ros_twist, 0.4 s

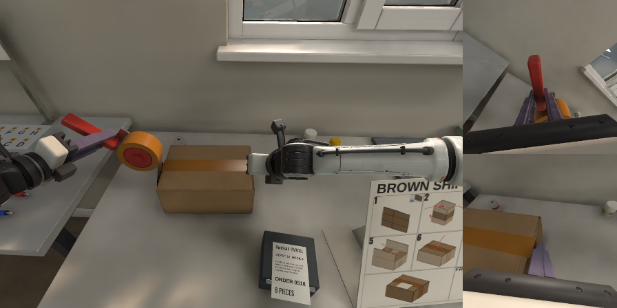R 600 -76 94, 63 19 -76, 9 -98 -17, 0. L 604 335 213, 90 -32 -28, 0 -66 75, 22. Base. Head 0 43. Camera 153 0 573, 73 0 -68, 0 -100 0

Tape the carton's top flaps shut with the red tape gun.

right_twist: {linear: {x: 0.000, y: 0.000, z: 0.000}, angular: {x: 0.00, y: 0.00, z: 0.00}}
right_gripper: {position: 0.000}
left_twist: {linear: {x: -0.003, y: -0.075, z: 0.052}, angular: {x: 0.54, y: 0.01, z: 0.01}}
left_gripper: {position: 0.000}
cmd_vel: {linear: {x: 0.000, y: 0.000}, angular: {z: 0.000}}
head: {pan: 0.00, tilt: 0.00}
